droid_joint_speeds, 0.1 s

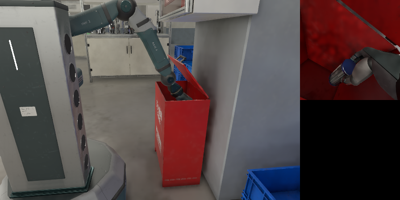R joints 83 60 93 -7 15, 158 -606 415, 15 6 -99, -8 -99 -7, 48, tips 15 15 124, 22 79 125, 4 78 125. Torso joints 307. Camera -716 -330 838, 93 -9 -36, -10 -99 0

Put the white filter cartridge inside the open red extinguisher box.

[-0.05, 0.51, -0.67, 0.68, -0.08, 0.65, 0.000, 0.000, 0.000, 0.000, 0.000, 0.000, 0.000, 0.000, 0.000, 0.000]
